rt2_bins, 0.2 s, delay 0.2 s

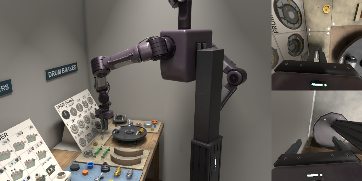R 27 -233 727, 0 -1 -100, -71 71 -1, 110. L 489 241 894, 0 0 -100, -93 -36 0, 13. Base. Camera -675 1167 1502, 67 -70 -24, -73 -68 -2

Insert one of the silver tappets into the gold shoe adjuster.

0 128 128 128 128 128 128 0 98 108 142 128 129 133 255 128 128 128
